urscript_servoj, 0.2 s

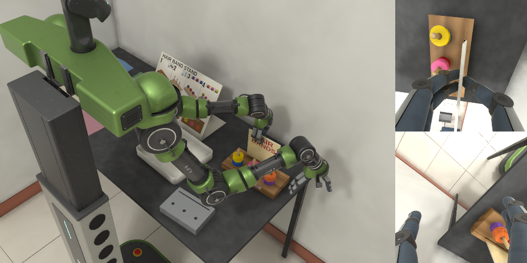R joints 27 21 88 -11 -71 -163, 586 -497 953, 0 1 -100, -72 69 0, 126, tips 0 -75 146, 12 75 147, -12 74 147. L joints -39 52 37 -28 -61 -129, 661 -191 962, -3 -2 -100, 100 7 -3, 0, tips 0 8 144, 12 -8 146, -12 -8 146. Torso joints 698. Base. Camera -432 -899 2214, 51 51 -69, 70 -71 0
servoj([0.4655, 0.3646, 1.5381, -0.1977, -1.2310, -2.8389]) # right
rq_move(0) # right
set_thumb([0.000, -0.075, 0.146]) # right
set_index([0.012, 0.075, 0.147]) # right
set_middle([-0.012, 0.074, 0.147]) # right
servoj([-0.6743, 0.9015, 0.6396, -0.4888, -1.0623, -2.2507]) # left
rq_move(255) # left
set_thumb([0.000, 0.008, 0.144]) # left
set_index([0.012, -0.008, 0.146]) # left
set_middle([-0.012, -0.008, 0.146]) # left
set_torso([0.698])
set_base([0.000, 0.000, 0.0000])

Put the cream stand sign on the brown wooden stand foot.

set_index([0.012, 0.074, 0.147]) # right
servoj([-0.6642, 0.9149, 0.6015, -0.4630, -1.0394, -2.2515]) # left
set_thumb([0.000, -0.003, 0.139]) # left
set_index([0.012, 0.001, 0.142]) # left
set_middle([-0.012, 0.001, 0.142]) # left
set_base([0.000, 0.000, -0.0001])
